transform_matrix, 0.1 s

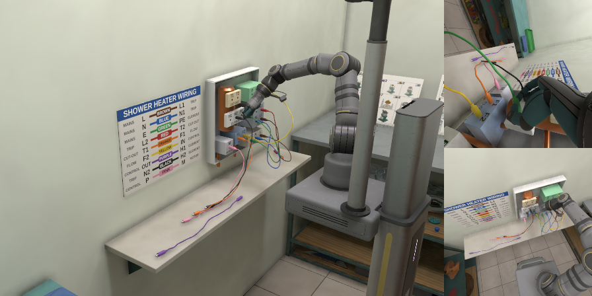R 520 -57 278, 50 5 -87, -11 99 0, 2, tips 16 29 91, 16 48 91, 5 38 53. Base. Camera -510 1363 835, 59 -72 -37, -77 -63 1
matrix: -0.861 -0.107 0.497 0.520 -0.093 0.994 0.053 -0.057 -0.500 -0.001 -0.866 0.278; gripper: 0.002; thumb: 0.016 0.029 0.091; index: 0.016 0.048 0.091; middle: 0.005 0.038 0.053
base: 0.000 0.000 0.000

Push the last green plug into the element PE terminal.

matrix: -0.861 -0.108 0.497 0.526 -0.094 0.994 0.054 -0.056 -0.500 0.000 -0.866 0.279; gripper: 0.000; thumb: 0.017 0.034 0.088; index: 0.017 0.043 0.088; middle: 0.005 0.038 0.052
